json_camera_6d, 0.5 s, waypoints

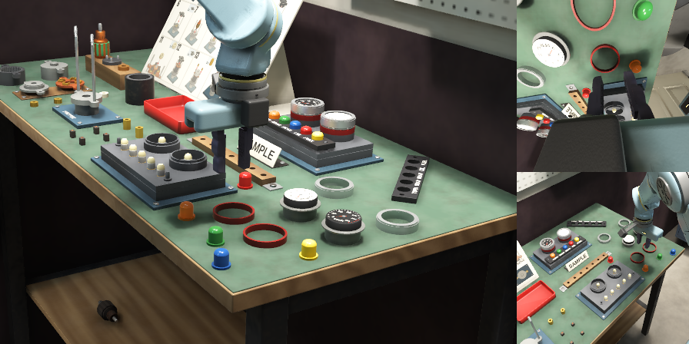R -24 -17 1175, -3 93 35, -84 16 -51, 28. Camera 496, 3 -93 -36
{"arm": {"position": [-0.024, -0.017, 1.175], "rotation": [0.537, 0.316, -0.783, -0.843, 0.163, -0.512], "gripper": 0.028}}

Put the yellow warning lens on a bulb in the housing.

{"arm": {"position": [0.071, 0.055, 1.091], "rotation": [0.536, 0.313, -0.784, -0.843, 0.165, -0.511], "gripper": 0.028}}
